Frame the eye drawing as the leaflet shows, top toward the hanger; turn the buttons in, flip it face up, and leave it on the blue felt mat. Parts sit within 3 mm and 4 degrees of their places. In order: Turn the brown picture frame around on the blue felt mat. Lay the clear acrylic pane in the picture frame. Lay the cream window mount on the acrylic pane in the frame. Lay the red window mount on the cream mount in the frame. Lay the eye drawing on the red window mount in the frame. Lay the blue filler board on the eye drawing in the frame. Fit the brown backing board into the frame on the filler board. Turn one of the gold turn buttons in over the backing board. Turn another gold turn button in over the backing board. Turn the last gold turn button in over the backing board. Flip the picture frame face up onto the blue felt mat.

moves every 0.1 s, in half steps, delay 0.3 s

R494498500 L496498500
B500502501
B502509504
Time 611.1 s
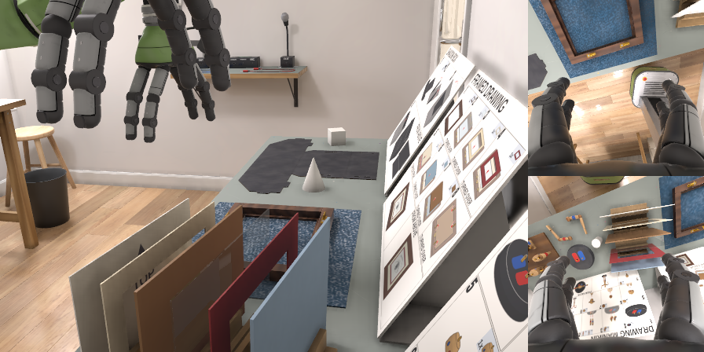C519 R476516344500600500552500586126t518426647i518574647m482574647r482426647e401472346 L461544442500600500448500414126t518574647i518426647m482426647r482574647e388505434

B503517508
B505526513
B506534517
B507541520
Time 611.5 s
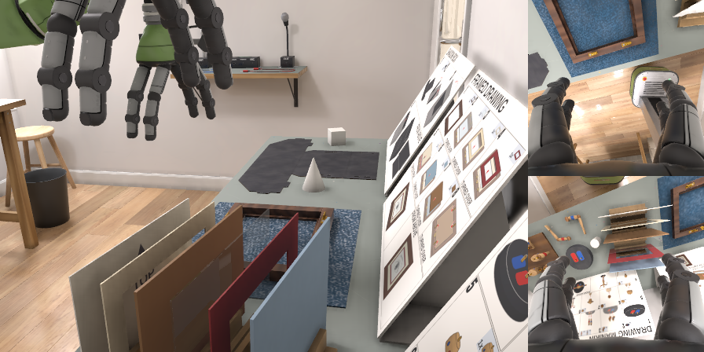C519 R477515346500600500551500586126t518426647i518574647m482574647r482426647e402472347 L462544444500600500449500414126t518574647i518426647m482426647r482574647e389505435

B507547523
B508552525
B509555526
R496498500 L498498500 B509556528
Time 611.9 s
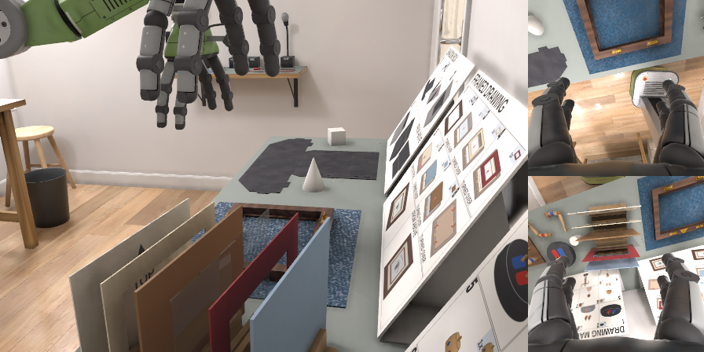C519 R490516367500600500546500589126t518426647i518574647m482574647r482426647e413472361 L470544464500600500454500411126t518574647i518426647m482426647r482574647e396505449

B509557529
B509557528
B509555526
B508552525
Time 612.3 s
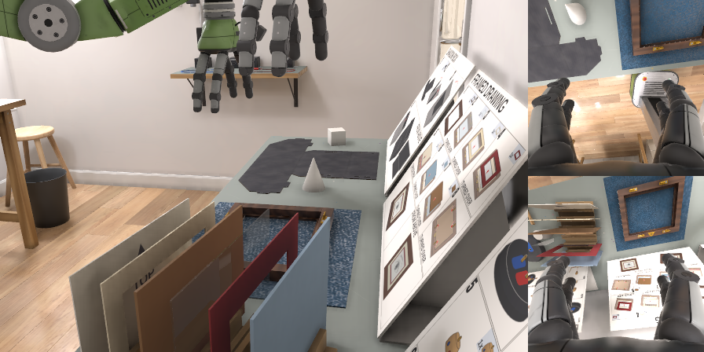C519 R508516399500600500539500592126t518426647i518574647m482574647r482426647e431472387 L480544494500600500461500408126t518574647i518426647m482426647r482574647e407505472

B507547523
B507541520
B506534517
B504526513
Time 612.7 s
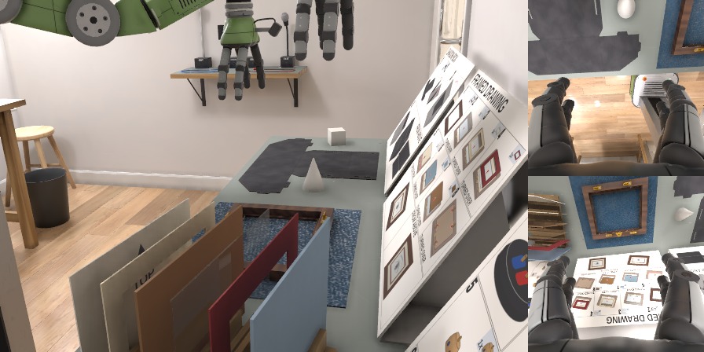C519 R521516429500600500532500595126t518426647i518574647m482574647r482426647e447472414 L486544521500600500468500405126t518574647i518426647m482426647r482574647e416505497

B503517509
B502509504
hold
hold
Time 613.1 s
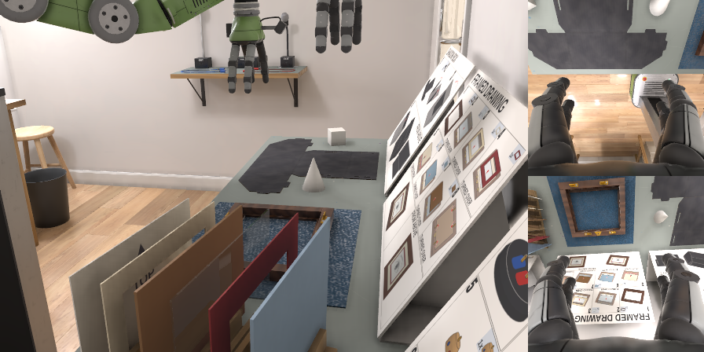C519 R529516452500600500527500596126t518426647i518574647m482574647r482426647e456472432 L490545542500600500473500404126t518574647i518426647m482426647r482574647e420505514

hold
hold
hold
hold
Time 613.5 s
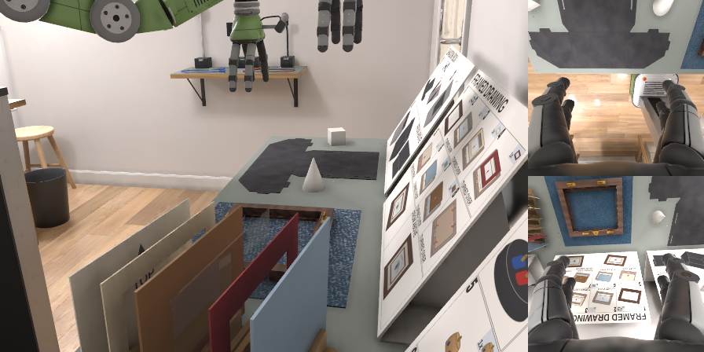C519 R530516453500600500527500596126t518426647i518574647m482574647r482426647e457472434 L490544543500600500473500404126t518574647i518426647m482426647r482574647e421505516

hold
hold
hold
hold
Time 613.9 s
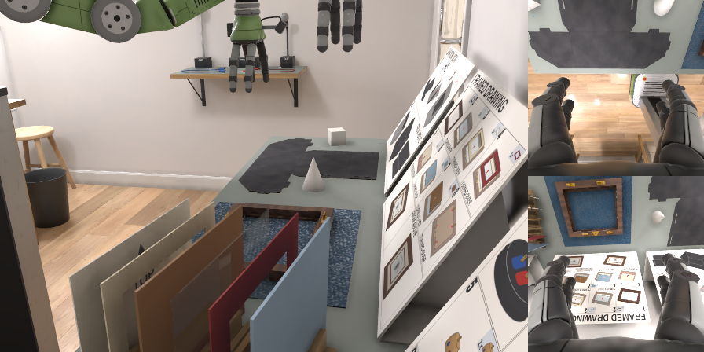C519 R530516453500600500527500596126t518426647i518574647m482574647r482426647e457472435 L490544544500600500473500404126t518574647i518426647m482426647r482574647e421505516

E490500
E466501
E432501
E402502
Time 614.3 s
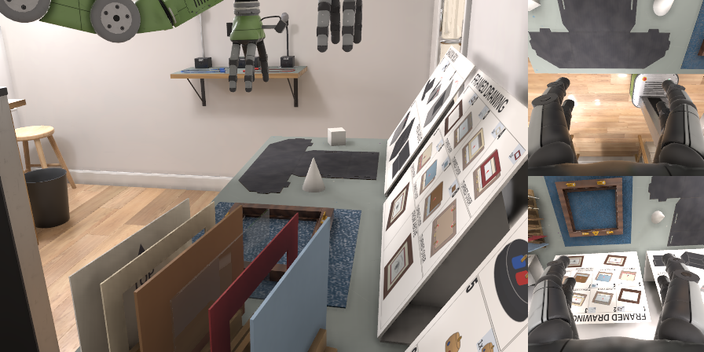C519 R530516453500600500527500596126t518426647i518574647m482574647r482426647e457472434 L490544543500600500473500404126t518574647i518426647m482426647r482574647e421505516

E384502
E384502
E402501
E436501
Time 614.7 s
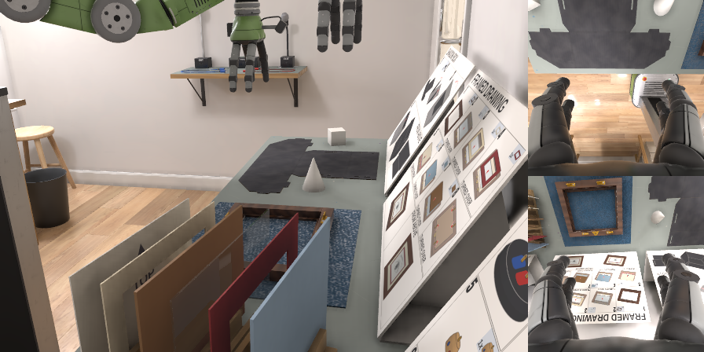C519 R530516453500600500527500596126t518426647i518574647m482574647r482426647e457472434 L490544544500600500473500404126t518574647i518426647m482426647r482574647e421505516

hold
hold
hold
hold
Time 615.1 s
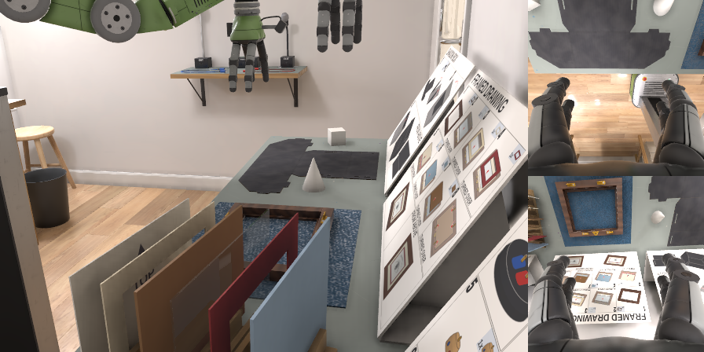C519 R530516453500600500527500596126t518426647i518574647m482574647r482426647e457472434 L490544543500600500473500404126t518574647i518426647m482426647r482574647e421505516

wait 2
R484508474500490500500t500502500i500499500m500499500r500501500 L515508474500512500500t500498500i500502500m500502500r500498500
R473518448500478500500t500507500i500493500m500493500r500507500 L533518451500522500500t500493500i500507500m500507500r500493500
R470524435500474500500t500512500i500488500m500488500r500512500e478542464 L538522438500526500500t500488500i500512500m500512500r500488500e526526491
R471522434501474502500t500511500i500489500m500489500r500511500e473522464 L533522436499528498500t500489500i500511500m500511500r500489500e522526490
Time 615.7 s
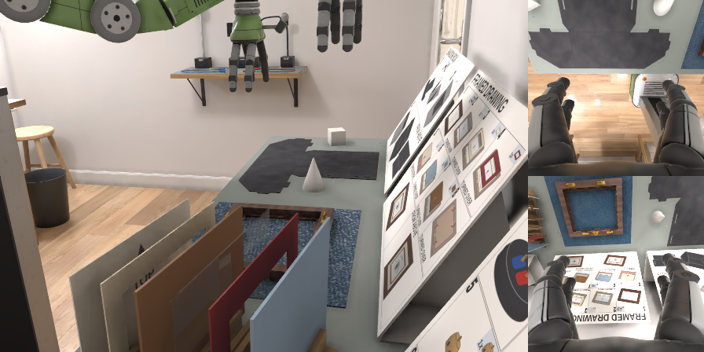C519 R530516453500600500527500596126t518426647i518574647m482574647r482426647e457472434 L490544543500600500473500404126t518574647i518426647m482426647r482574647e421505516

R470522435501476502500t500509499i500490499m500490499r500510499 L526522434499528498500t500491500i500511500m500511500r500489500
R469520437501476502500t500506500i500489500m500489500r500511500 L522522434499528498500t500494500i500511500m500511500r500489500
R469522439501474502500t500504500i500489500m500489500r500511500 L517522434499528498500t500496500i500511500m500511500r500489500
R471520438500474500500t500505500i500488500m500488500r500512500 L512522432499526498500t500495500i500511500m500511500r500489500
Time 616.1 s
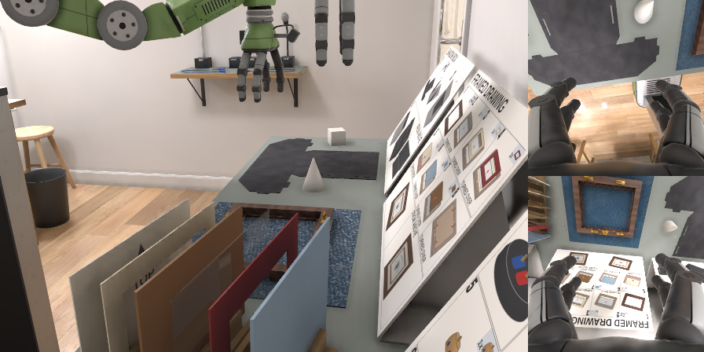C519 R525520441500600500510500600109t518438647i518563647m482563647r482437647e452481428 L498549532499600500456500410109t518563647i518437647m482437647r482563647e426509514

R471522438500476500500t500507500i500489500m500489500r500511500 L507524430500526500500t500493500i500511500m500511500r500489500
R471522438499476503500t500508500i500489500m500489500r500511500 L501524428500528500500t500492500i500511500m500511500r500489500
R472522436499474503500t500508500i500488500m500488500r500512500 L501522428499528498500t500491500i500512500m500512500r500488500
R472522436500474500500t500509500i500488500m500488500r500512500 L503522427499526498500t500491500i500512500m500512500r500488500
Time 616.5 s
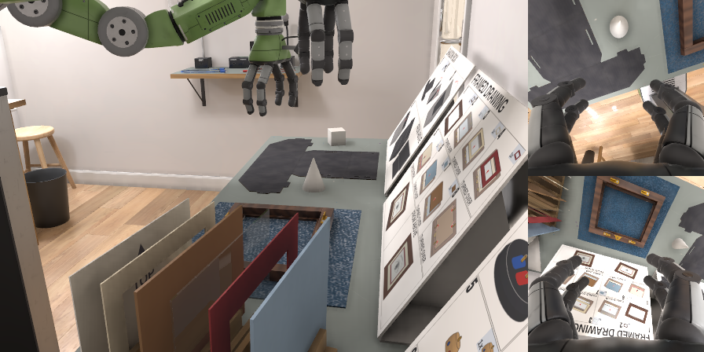C519 R520524430500600501493499600092t518444647i518552647m482552647r482448647e446486420 L502554519499600500440500420092t518556647i518448647m482448647r482552647e428512511

R471522438500476500500t500509500i500488500m500488500r500512500 L505522426499526498500t500491500i500512500m500512500r500488500
R472520440501476502500t500509500i500488500m500488500r500512500 L506522428497528499500t500492500i500505500m500505500r500495500
R472520440501474502500t500511500i500488500m500488500r500512500 L508520429497528499500t500490500i500506500m500505500r500494500
R471522438500474500500t500512500i500487500m500487500r500513500 L510520428500528500500t500488500m500504500
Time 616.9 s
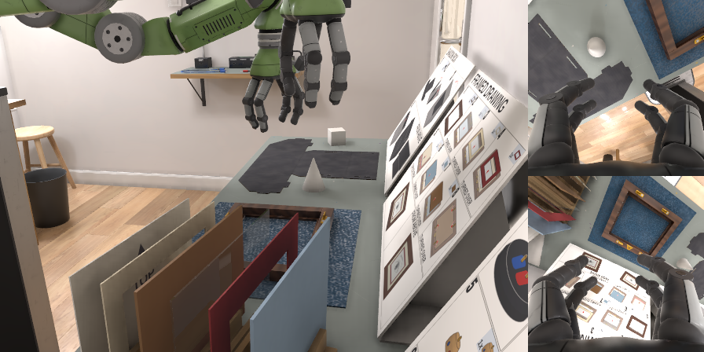C519 R514530415500600501472499596066t518455647i518536647m482536647r482464647e440491414 L503560502500600501424500435065t518545647i518463647m482463647r482537647e428515507

R471522438500476500500t500512500i500489500m500489500r500511500 L512518427500526500500t500496499i500508498m500508498r500492498
R472520440500476500500t500512500i500494500m500494500r500506500 L515516428499526498500t500486496i500523493m500523493r500477493e527510473
R474520439498474501500t500512500i500496500m500496500r500504500 L517516427499528498500t500498500i500502500m500502500r500498500
R474522439499474503500t500504499i500493498m500493498r500507498 L517518429497528499500t500489498i500510497m500510497r500490497
